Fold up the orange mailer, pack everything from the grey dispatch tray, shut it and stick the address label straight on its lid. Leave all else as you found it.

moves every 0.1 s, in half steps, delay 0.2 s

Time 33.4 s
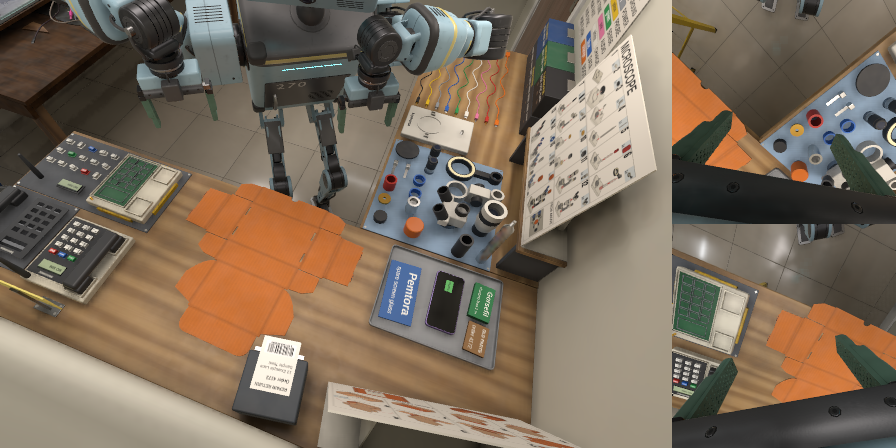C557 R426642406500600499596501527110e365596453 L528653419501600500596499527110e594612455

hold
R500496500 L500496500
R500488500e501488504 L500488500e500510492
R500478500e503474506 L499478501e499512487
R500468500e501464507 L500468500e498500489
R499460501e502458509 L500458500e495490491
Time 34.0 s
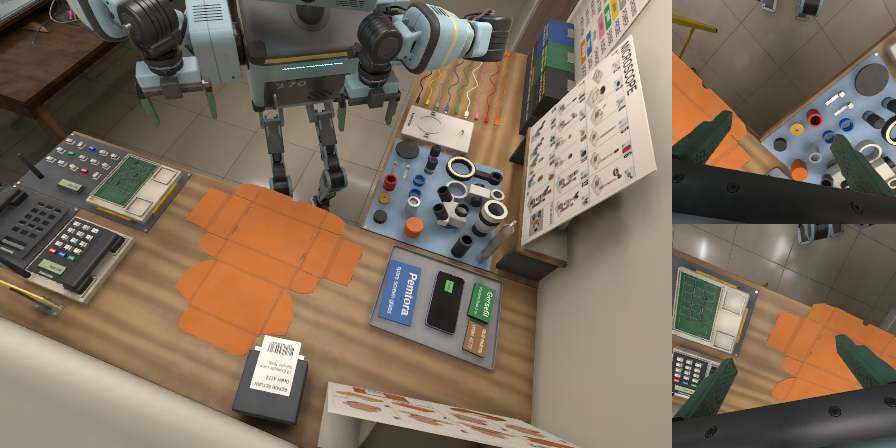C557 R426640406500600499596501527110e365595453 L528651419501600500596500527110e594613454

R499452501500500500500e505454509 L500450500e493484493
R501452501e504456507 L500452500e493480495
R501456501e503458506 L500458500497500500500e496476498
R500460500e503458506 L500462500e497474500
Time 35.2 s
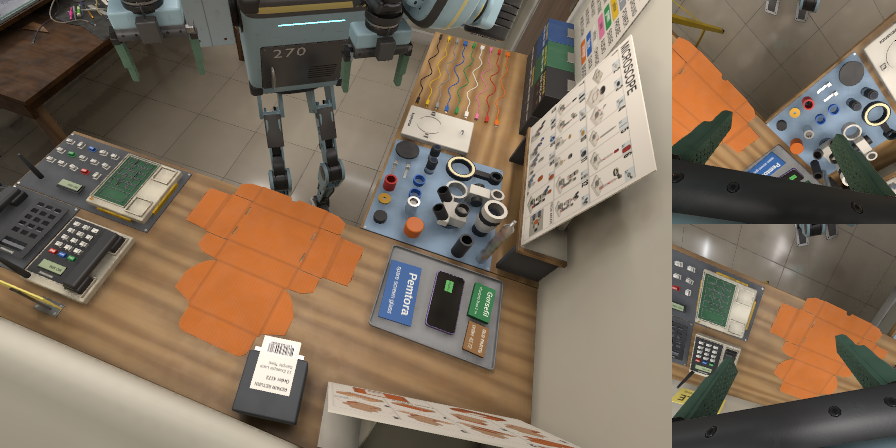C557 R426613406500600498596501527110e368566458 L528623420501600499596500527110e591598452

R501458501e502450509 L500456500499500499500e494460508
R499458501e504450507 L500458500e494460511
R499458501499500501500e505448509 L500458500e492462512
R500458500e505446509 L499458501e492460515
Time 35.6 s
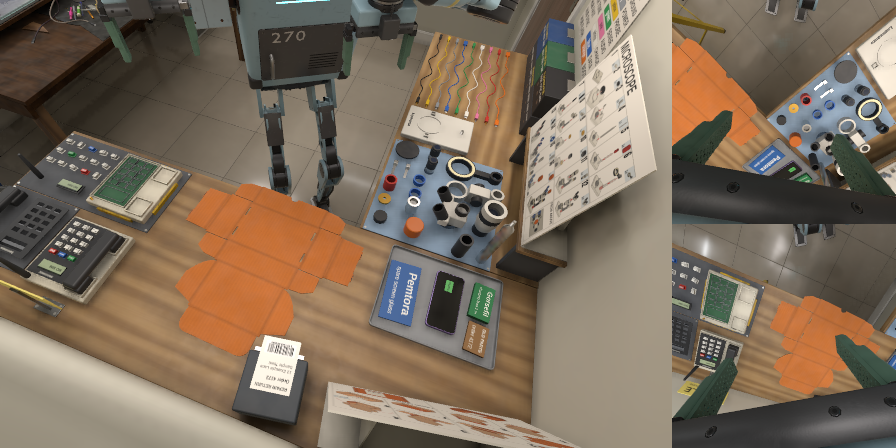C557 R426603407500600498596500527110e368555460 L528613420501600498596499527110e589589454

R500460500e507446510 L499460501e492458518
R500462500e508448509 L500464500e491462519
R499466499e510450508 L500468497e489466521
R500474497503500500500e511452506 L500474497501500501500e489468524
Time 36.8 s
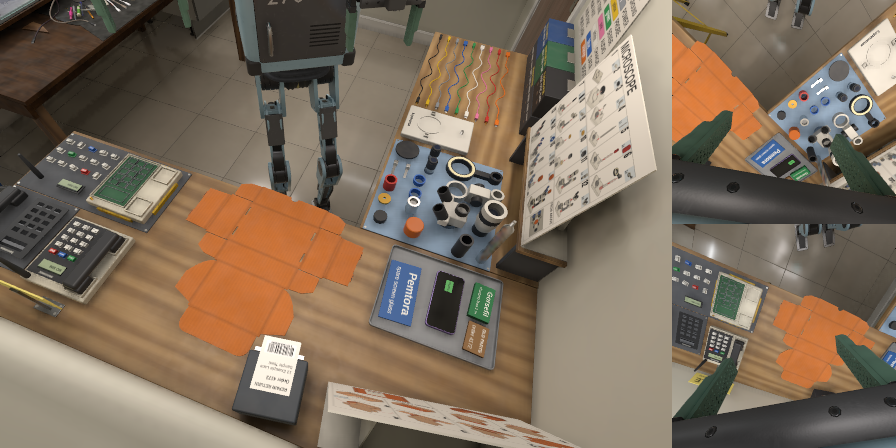C557 R426590405499600499596501527110e373533462 L528600419501600500596499527110e585574461

B514497482
B526495465
B538492450
B546490440
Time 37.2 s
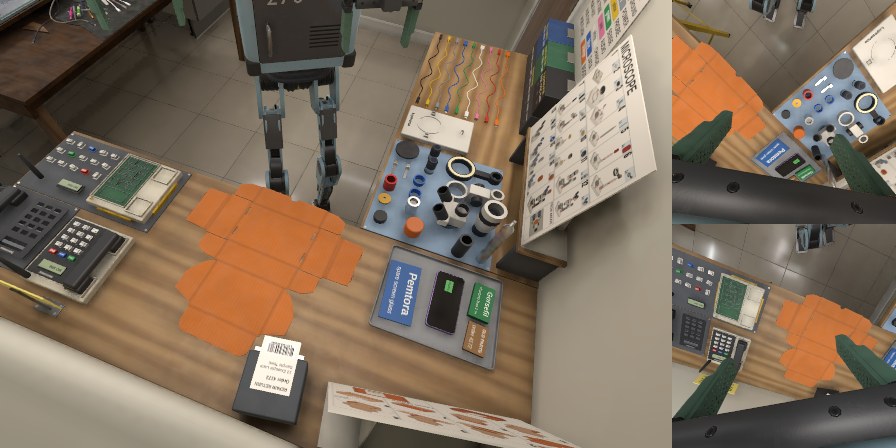C557 R422589405499600499597501524110e372533462 L525600415500600499597500523110e584574457

B548489436
B547489437
B541490444
B532492457
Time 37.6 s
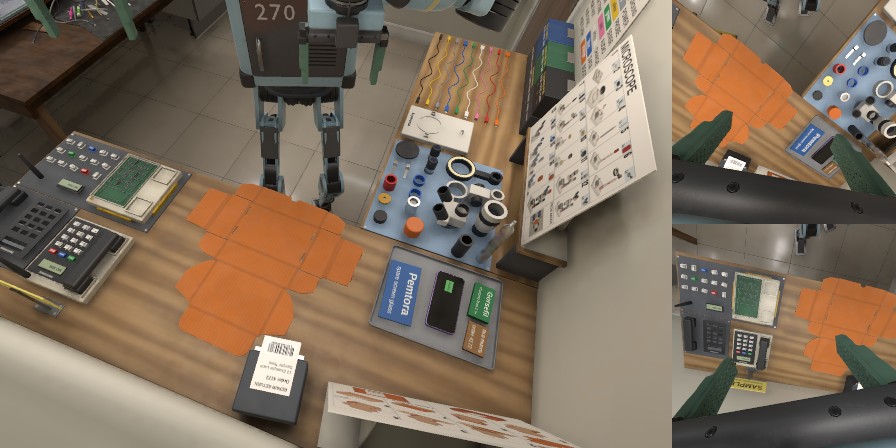C557 R403590395499600500600501506110e364533462 L506601387500600500600500505110e572574421

B520495473
B507499489
hold
hold
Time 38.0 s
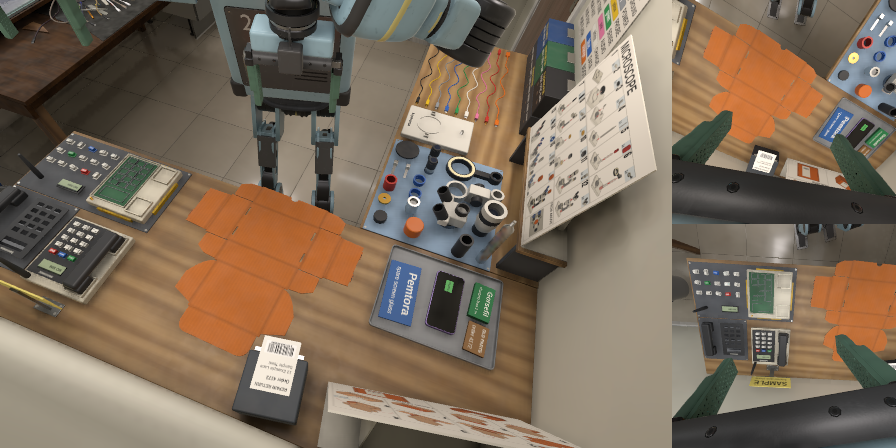C557 R389590392499600500600501494110e358533464 L490601372501600500600499494110e558574394

hold
hold
hold
hold
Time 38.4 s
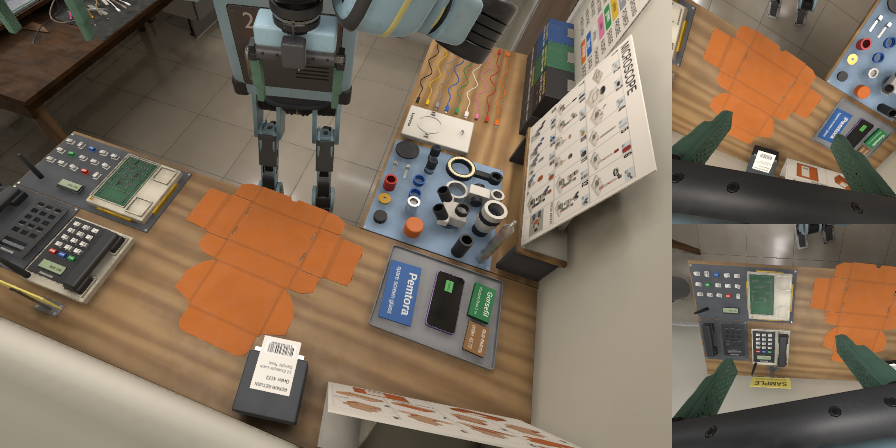C557 R390589394499600499600501494110e358533464 L491600374500600500600500494110e558574395

hold
hold
hold
hold
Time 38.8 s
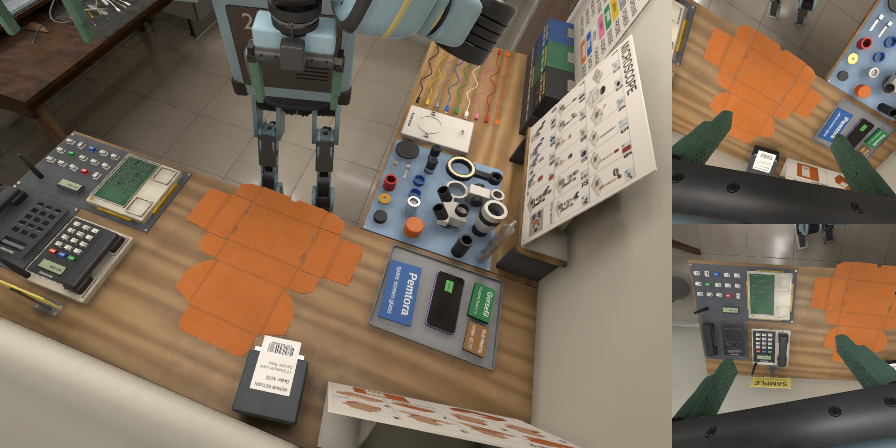C557 R390589394499600499600501494110e358533464 L491600373500600500600500494110e558574394

R499500499
R497498500497502500500
R493496498494504497500
R487494495490506495500
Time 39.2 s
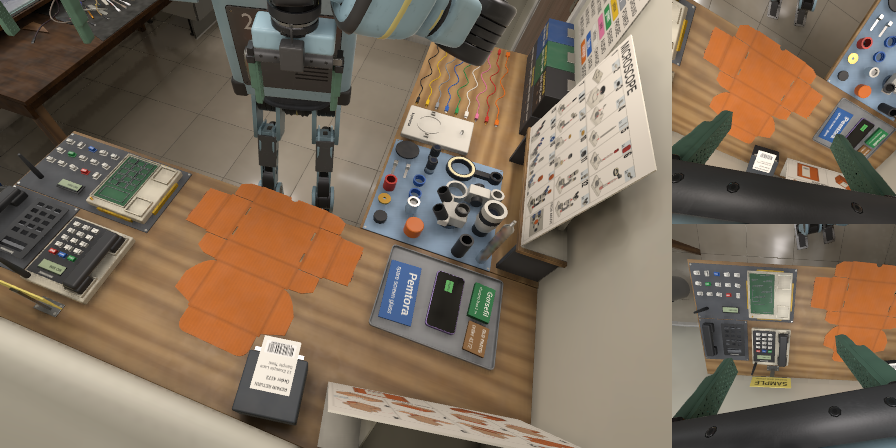C557 R390589393499600499600501494110e358533464 L491600373500600500600500494110e558574394

R483494494487510495500
R481494493486512494500
R479492492483512491500
R475490490482514489500
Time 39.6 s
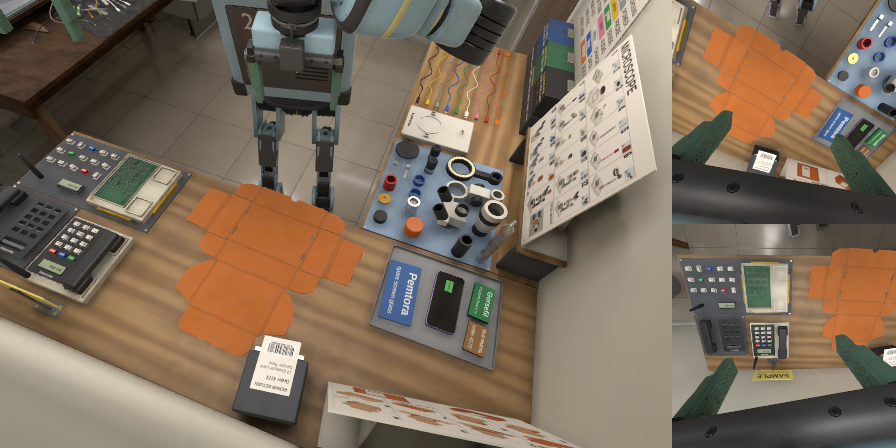C557 R387588392502600491599497488110e355535467 L491600373500600500600500494110e558574394

R474488489478516488500
R472488487477516486500
R472488484475518485500
R475488482473518482500
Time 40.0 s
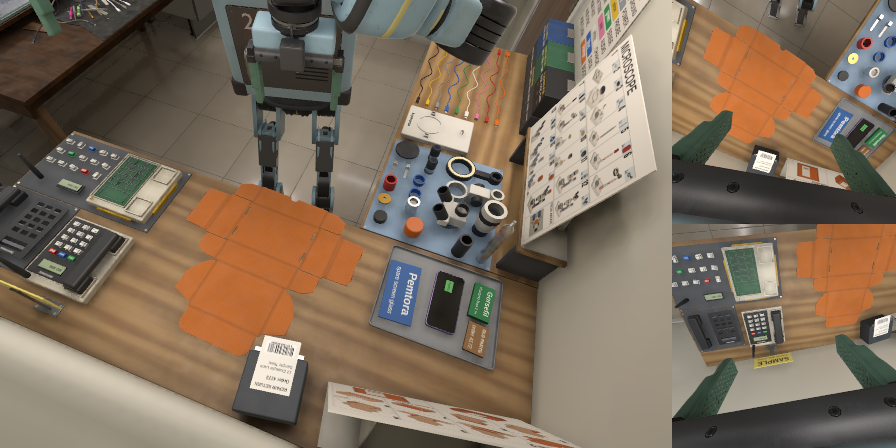C557 R382586390509597476597485478110e349541474 L491600373500600500600500494110e558574394

R477486480470518479500
R478484479470518476500
R484482477469518474500
R487482474469516472500
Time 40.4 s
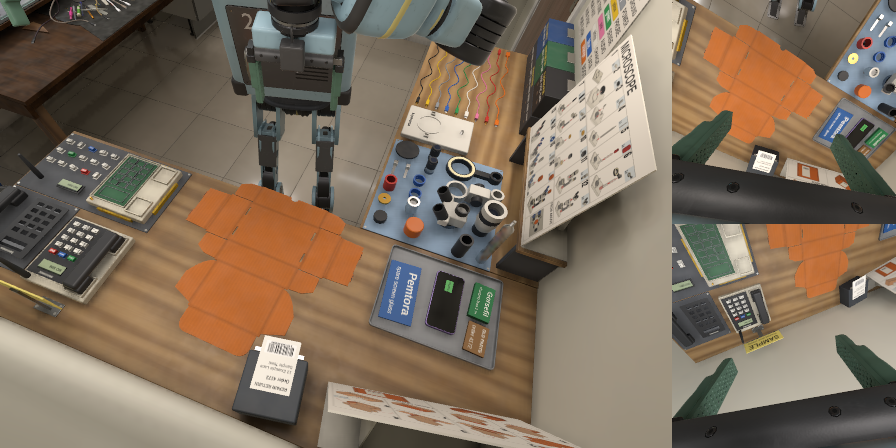C557 R376583386519587454589466471110e342552481 L491600373500600500600500494110e558574394

R493484471469514469500e474578510
R500484467470512467500
R509484465471510465500
R517484463472508460500e488592478
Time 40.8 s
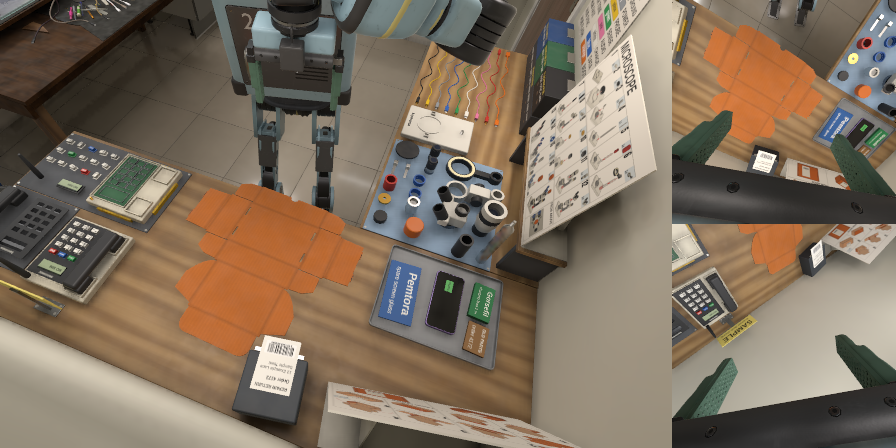C557 R373579380530568433575440472110e335568485 L491600373500600500600500494110e558574394

R529480460474504459500e490584468
R540476458475502461500e498586456
R553490452481498461500e504586442
R566504448486492464500e512576433
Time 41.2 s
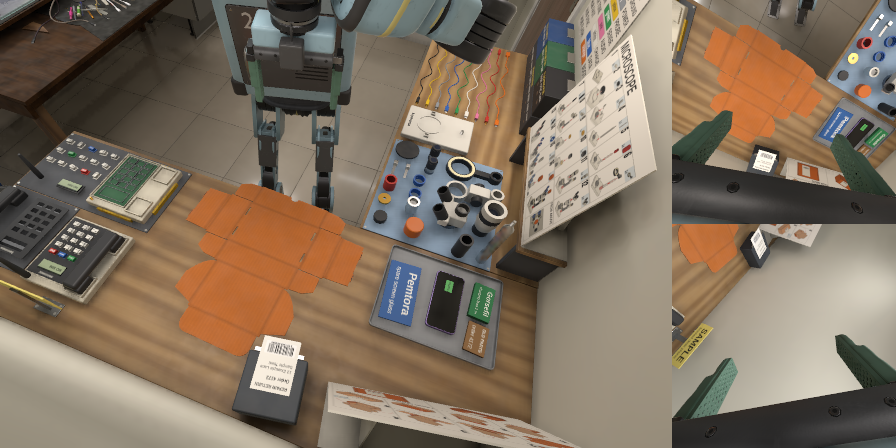C557 R378575372543542420552416484110e332587481 L491600373500600500600500494110e558574394

R569536445496490471500e518564433
R569568445505488485500e520554436
R568584450506486500500e523540439
R567602455506482516500e526536442
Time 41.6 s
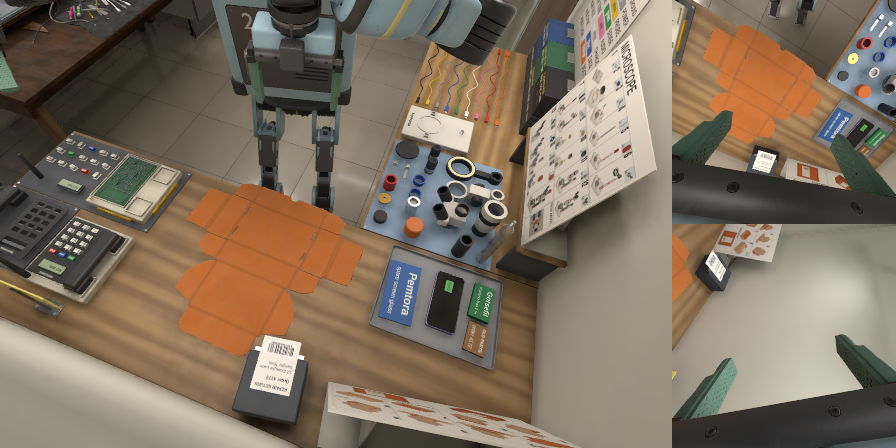C557 R391580361555525420531405492110e334604467 L491600373500600500600500494110e558574394

R568612462507478529500e527530440
R571616468505472536500e530524441
R573616477504470540500e531518439
R576612485502466541500e534514439
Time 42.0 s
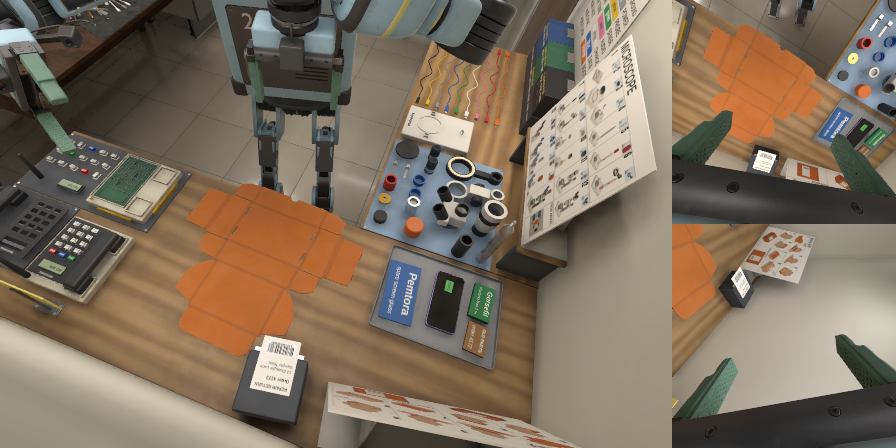C557 R406602351562537431545411493110e340613453 L491600373500600500600500494110e558574394

R575610491502464541500e537510440
R574600498499464541500e538504444
R569596505498462542500e540500445
R560594510498460542500e538496447
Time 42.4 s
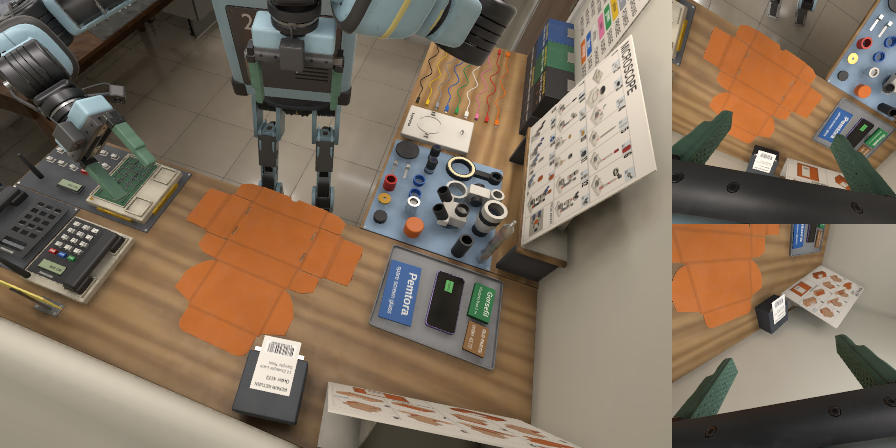C557 R423627347563558448570429507110e348616440 L491600373500600500600500494110e558574394

R552588513498460542500e539492448
R542582513496458544500e541490452
R532574514496458544500e539486457
R519570515496458544500e539484459
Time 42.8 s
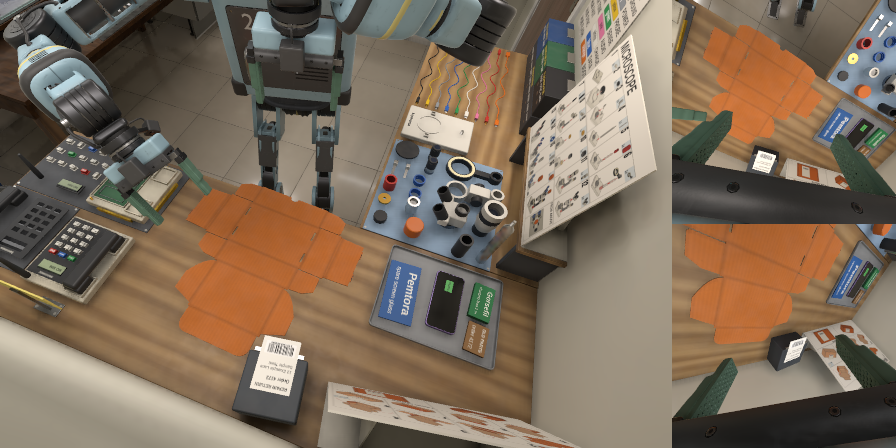C557 R436647349555576465583455532110e356616428 L491600373500600500600500494110e558574394

R509564513496456544500e536484462
R499554511497456541500e534482466
R492550510498458540500e533484470
R486538505498462540500e531482472
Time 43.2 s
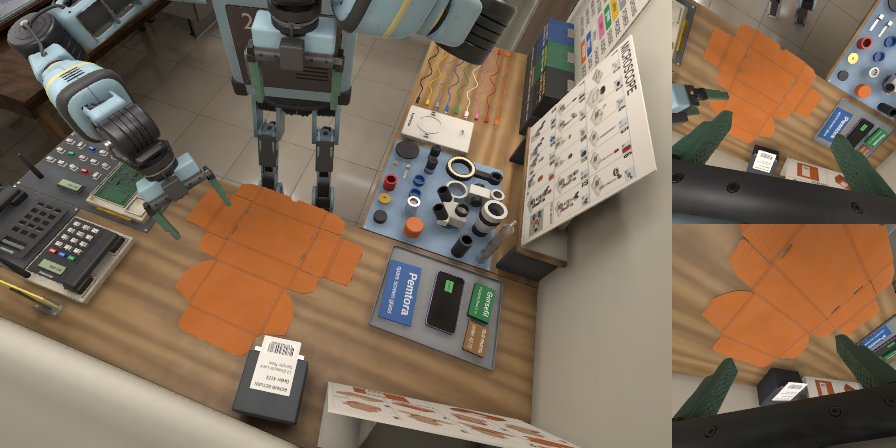C557 R440662352536591478578484561110e365612419 L491600373500600500600500494110e558574394

R483534505500466535500e530482476
R481526503501468531500e525484480
R482518500500472530500e524484481
R483518502502476526500e521488484
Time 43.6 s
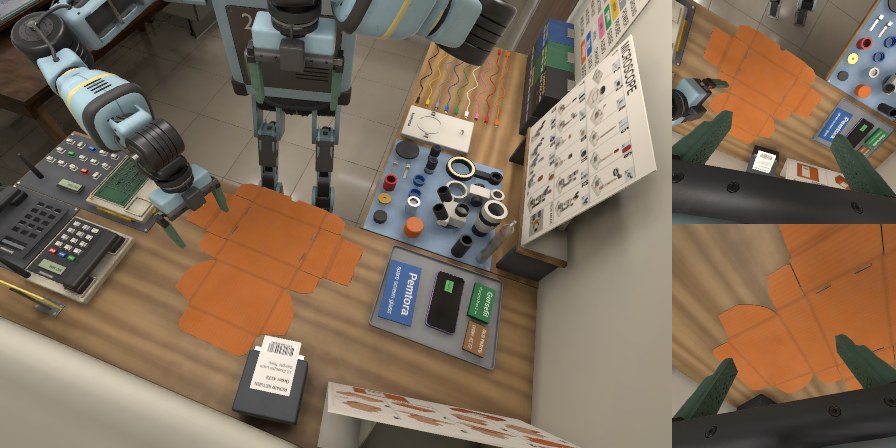C557 R437671354515598485559504581110e371609413 L491600373500600500600500494110e558574394

R485510498502480520500e516488488
R485506498501484516500e515490492
R489506499501488513500e510494493
R493502498500494508500e507494496
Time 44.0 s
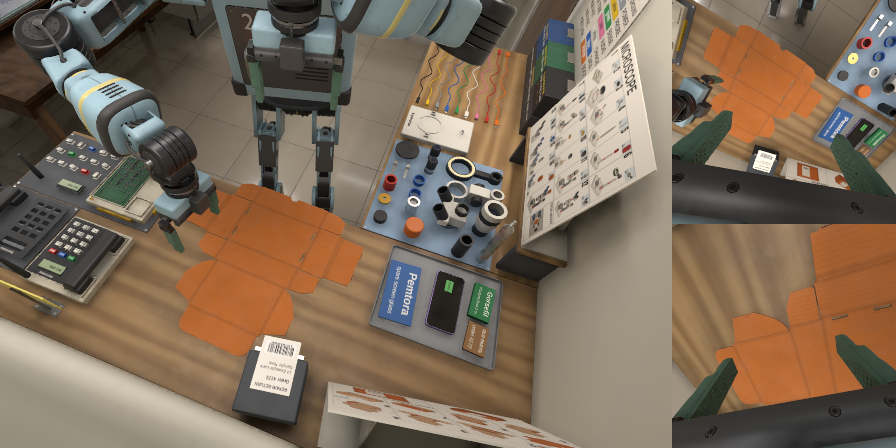C557 R433674354500599487542512590110e376606410 L491600373500600500600500494110e558574394

R496504501501498504500
hold
hold
hold
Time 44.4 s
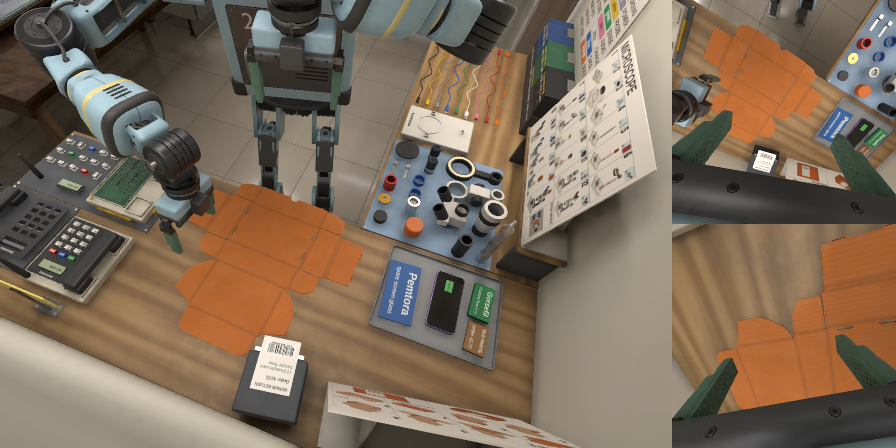C557 R432674353495599487538514592110e377604409 L491600373500600500600500494110e558574394

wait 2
L499502501501500501500
L493504504503498503500
L490510507503496506500
L485512511505496509500e506502500
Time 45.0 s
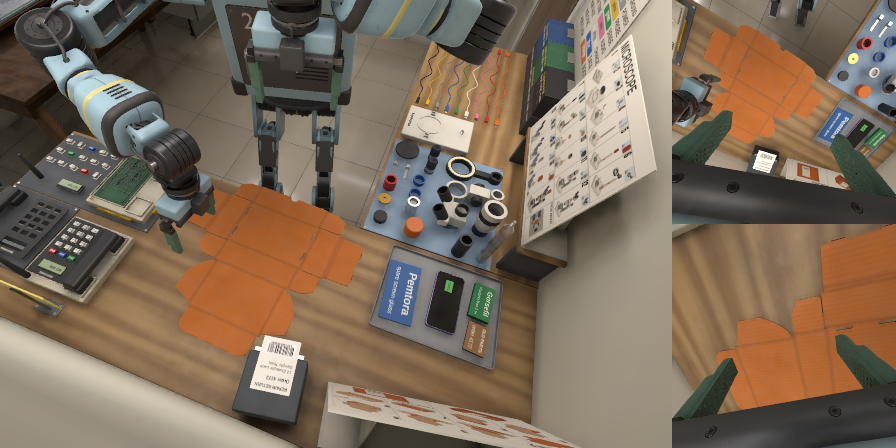C557 R432675354495599487538514592110e377605409 L491600373500600500600500494110e558574394

L481516515508494512500e508500500
L474518519511492515500e508504500
L469522523512490516500e508508500
L468522527516488518500e510508502
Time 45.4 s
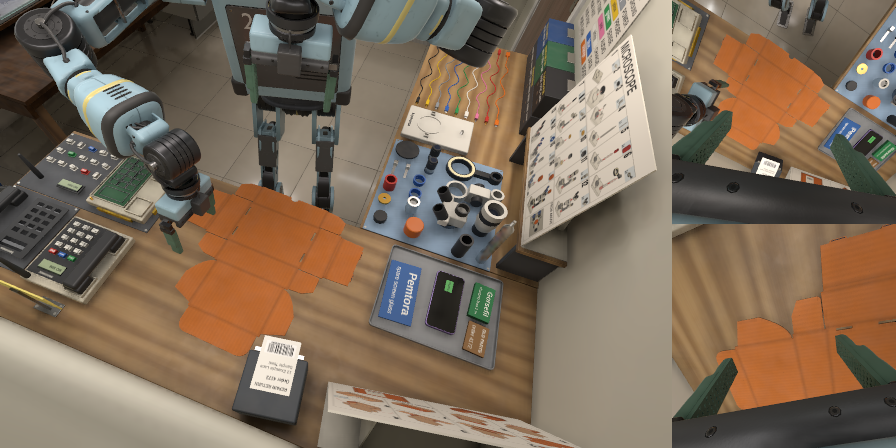C557 R432675354495599487538514592110e377605409 L487603376494600504600507498110e559575394

L463524531520484519500e513510502
L461522535522482521500e514512501
L458522538526480523500e515514502
L456518540530476524500e515514502
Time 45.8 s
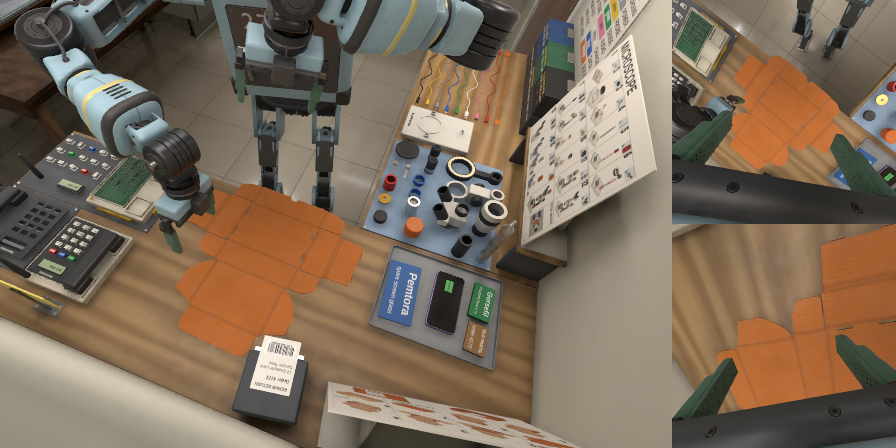C557 R432674354495599487538514591110e377604409 L480608381479597514598519509110e561577394

L454514544534472523500e517514504
L455512546540468523500e518518502
L455506543543466523500e521516502
L457502539547462522500e520518504
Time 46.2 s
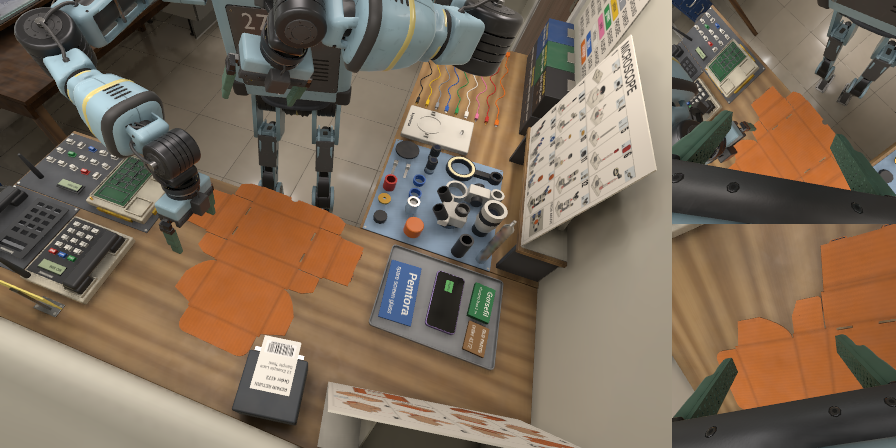C557 R432675354495599487538514592110e377605409 L470613390460587529590531532110e565580395

L457498533550460519500e521520505
L460494528554458518500e519518507
L464496519560454516500e522520507
L467494508563450513500e522520507
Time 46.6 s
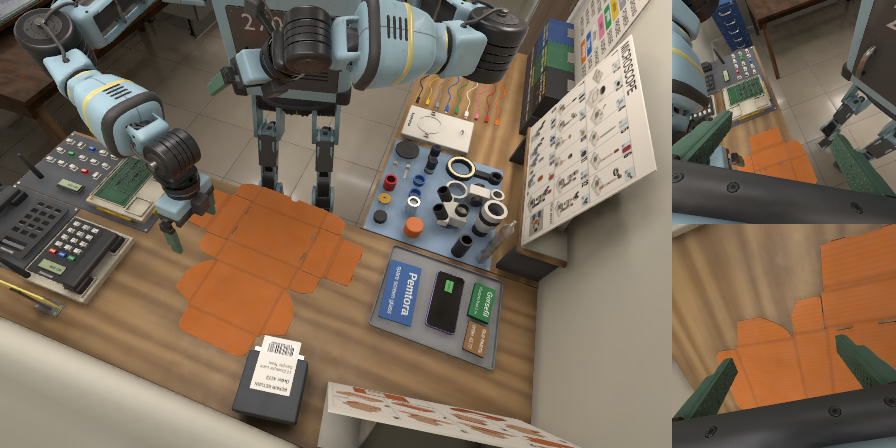C557 R432674353495599487538514591110e377604409 L460613399437566540570528565110e569583396

L472496496565450512500e522520507
L478500485568448509500e522520510
L484506477568446506500e522520510
L492514467569446505500e524520511
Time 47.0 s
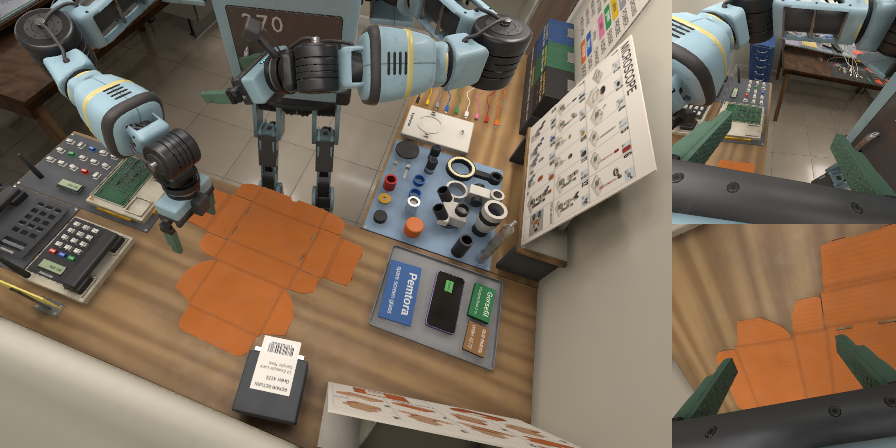C557 R432675354495599487538514592110e377605409 L453612401416539538539495592110e573587397

L501528459569444502500
L509536454568442501500
L519550453567444499500
L529560452565444498500
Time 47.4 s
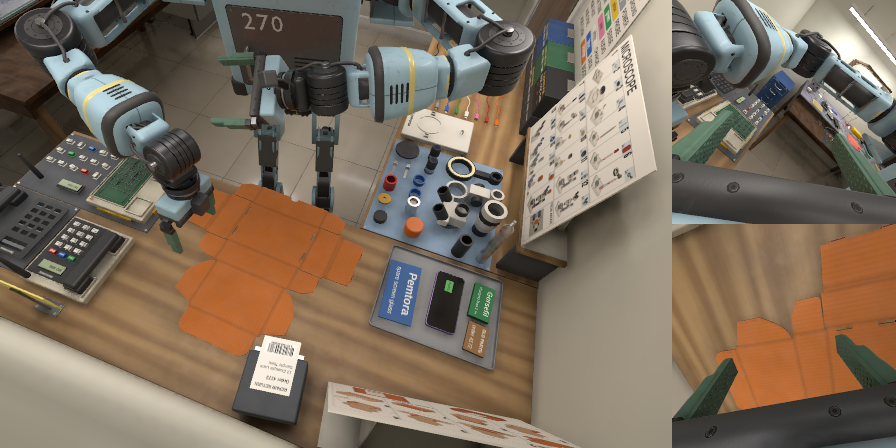C557 R432675354495599487538514592110e377605409 L451615394404522515501447585110e578591399

L538568455563444495500
L546576461560444492500
L554582470556444490500
L561584478553446490500
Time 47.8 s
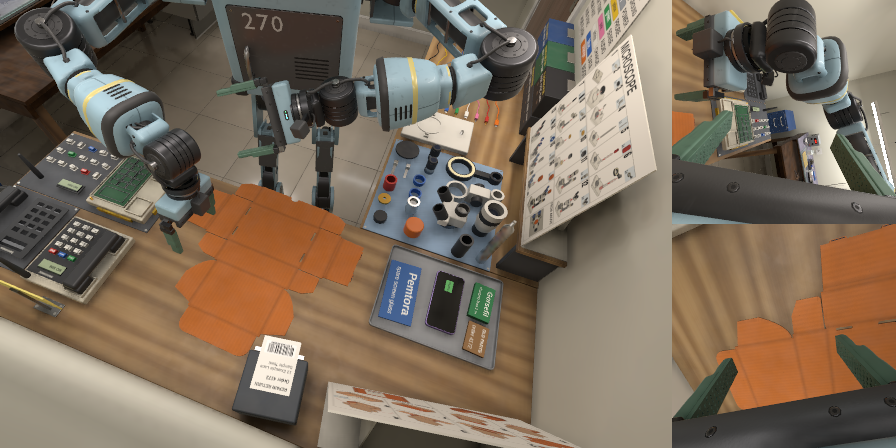C557 R432675354495599487538514592110e377605409 L457628384404524483471414542110e583596402

L566584486549448488500e515508511
L570584494545450487500e512504508
L569578502539454486500e512506508
L570574509536456486500e512508508
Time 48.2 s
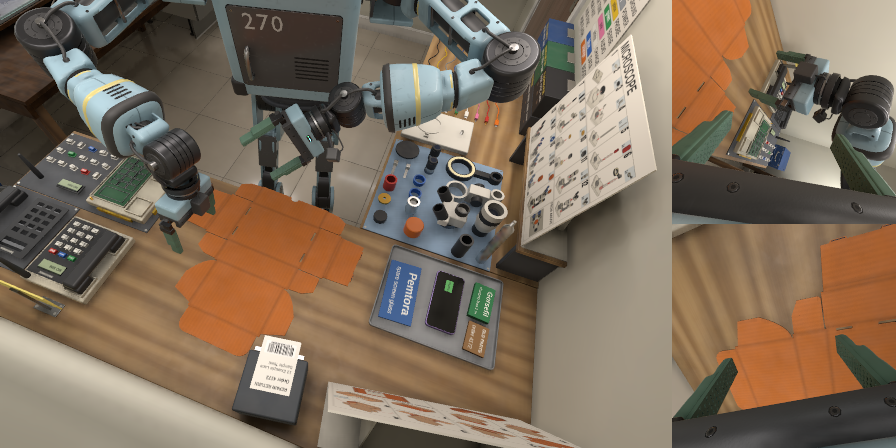C557 R432675354495599487538514592110e377605409 L470646379419543459458410490110e587599405

L569566513533460486500e511506509
L564560517528464486500e510506508
L560552521525468486500e508506506
L554544521520472487500e507504505
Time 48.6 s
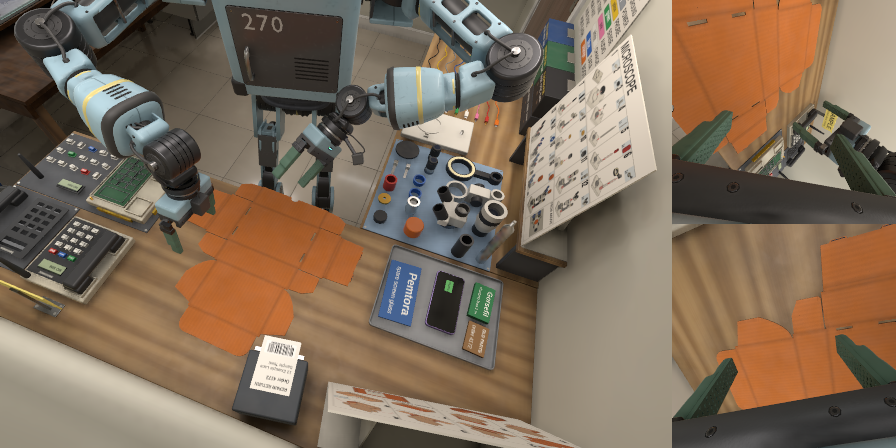C557 R432674354495599487538514592110e377605409 L486663381440563450460423451110e590600407

L547536519516476488500
L537526517513482491500
L530522516512486492500
L521516511507490493500
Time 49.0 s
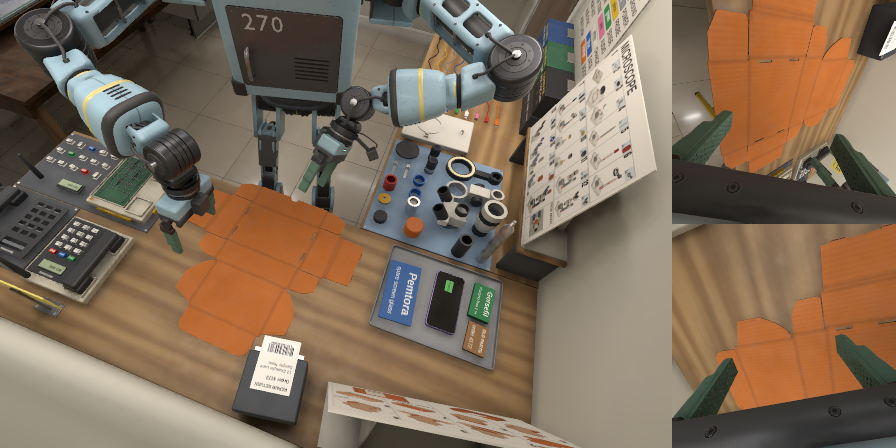C557 R432675354495599487538514592110e377605409 L498672385457575450466435432110e592602408

L513508505503494497500
L506502503
L501500501
hold
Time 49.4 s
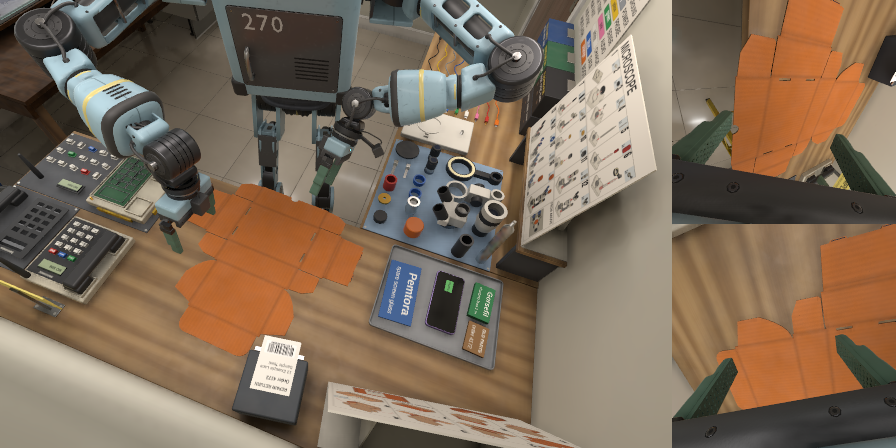C557 R432675354495599487538514592110e377605409 L503676388465580451469441425110e593603409

hold
R514528495504500499483 L492516512494502505482
R529556490509500498465 L484532528487506512463
R533568489510500496500 L484538536484508515500e505558520
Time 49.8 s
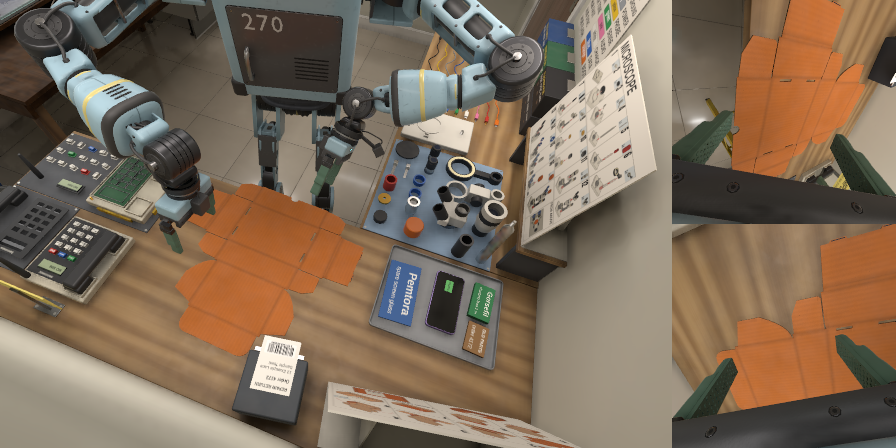C557 R432675353495599487538513592110e377605409 L503676388464579451469440426107e593603410

R533562486509500495467 L484534536484508515469
R533564486509502495500 L481534536484508515500
R535566488510502496494 L483536535485508516485
R535554485506500497500 L486530529488506514500
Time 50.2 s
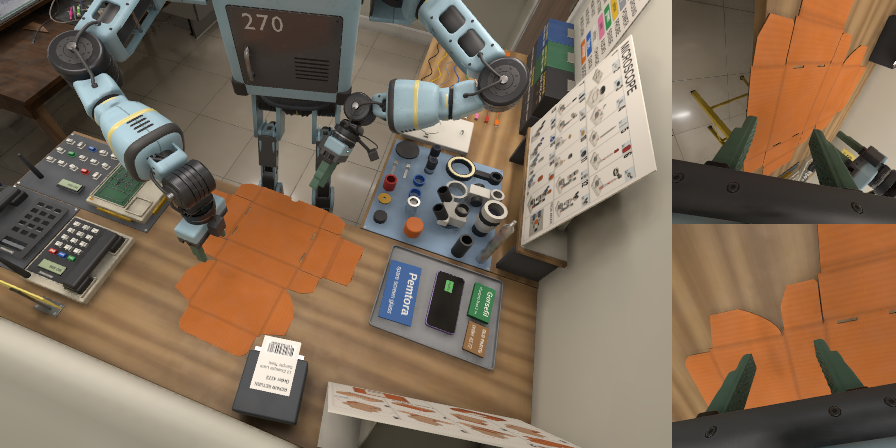C557 R440690351498600496538505592061e387612406 L499684396453569445472429435055e594614413

R529540484501500499500 L490522522490504509500
R516528491 L494510514494504505500
R504520496500500500500 L497504506
R499516499 L499500501500500500500
